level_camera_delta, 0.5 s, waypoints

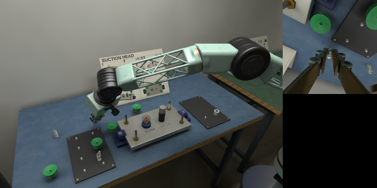R -222 631 691, -33 86 40, -69 7 -72, 17. Base. Camera 707, 0 57 82, 100 -1 0

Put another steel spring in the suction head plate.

R526481498496435467492 B500500500
